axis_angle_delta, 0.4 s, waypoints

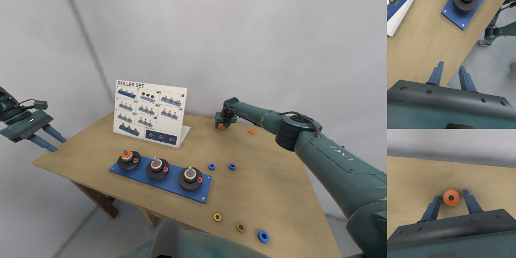R 715 -285 17, 43 -4 -90, -12 -99 -1, 55. L 540 439 146, -3 -34 -94, -100 9 0, 38. Base. Camera 115 -14 490, 78 -12 -61, -16 -99 0

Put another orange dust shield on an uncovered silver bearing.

right position: 0.0 0.0 0.0; gripper: 1.7
left position: 0.0 0.0 0.0
base: 0.0 0.0 0.0
